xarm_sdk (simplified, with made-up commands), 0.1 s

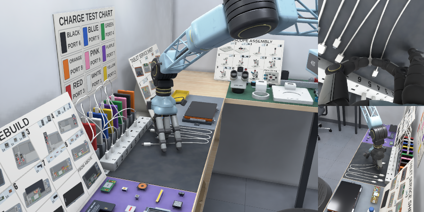R 712 -47 18, 2 6 -100, -40 91 5, 5, tips 0 -17 158, 30 107 170, 0 11 160, -30 110 169. Base. Camera 640 1054 574, 7 -93 -36, -100 -8 1
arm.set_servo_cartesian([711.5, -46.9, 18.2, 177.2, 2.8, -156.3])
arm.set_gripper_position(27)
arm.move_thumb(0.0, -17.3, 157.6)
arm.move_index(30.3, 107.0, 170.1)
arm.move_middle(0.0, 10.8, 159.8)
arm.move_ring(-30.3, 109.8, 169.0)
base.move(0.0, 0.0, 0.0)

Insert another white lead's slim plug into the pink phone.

arm.set_servo_cartesian([711.6, -46.8, 29.1, 177.1, 2.7, -156.3])
arm.set_gripper_position(0)
arm.move_thumb(0.0, -12.4, 155.6)
arm.move_index(30.3, 100.0, 174.1)
arm.move_middle(0.0, 2.8, 156.8)
arm.move_ring(-30.3, 109.8, 168.0)
